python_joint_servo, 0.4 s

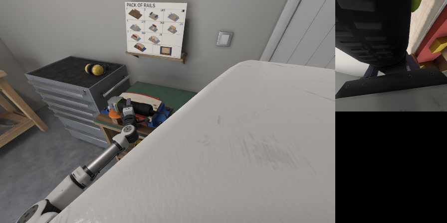R joints -25 63 97 113 20 -49 6, 756 -398 183, 77 -64 -4, -5 0 -100, 61. Torso joints 668. Base. Head -52 42. Camera 223 -66 666, 46 -58 -67, -79 -62 0
arm.servo_j([-0.440, 1.106, 1.695, 1.975, 0.357, -0.860, 0.097])
arm.gripper.move(0.061)
torso.move(0.668)
base.move(0.000, 0.000, 0.000)
head.move(-0.907, 0.733)

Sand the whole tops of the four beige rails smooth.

arm.servo_j([-0.429, 1.096, 1.710, 2.020, 0.369, -0.916, 0.125])
arm.gripper.move(0.051)
